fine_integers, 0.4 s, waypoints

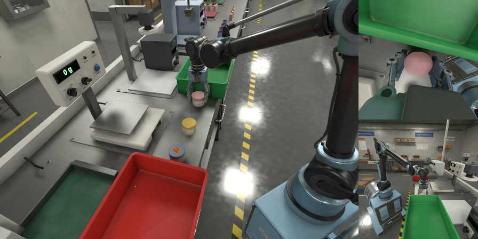R 835 180 48, -1 0 -100, -70 -71 0, 66. Camera 138 588 636, 68 -28 -67, -45 -89 -8
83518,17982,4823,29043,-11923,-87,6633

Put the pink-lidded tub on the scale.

83577,20379,8328,29047,-11925,-77,6145
